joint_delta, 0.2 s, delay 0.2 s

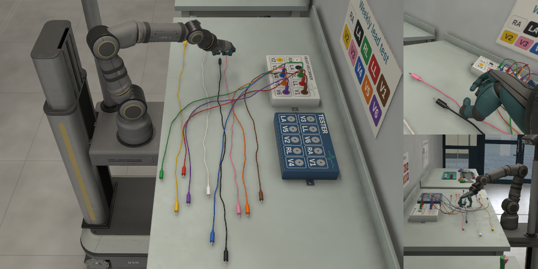R joints -15 -19 12 124 12 30 26, 391 221 928, 2 43 -90, 100 3 3, 10, tips 15 23 90, 14 56 92, 5 36 62. Torso joints 358. Base. Camera 333 -1155 1917, -1 69 -72, 100 1 -1

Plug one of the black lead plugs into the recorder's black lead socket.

R478523510575546398512501t500500500i500500499m500500500 B500500500
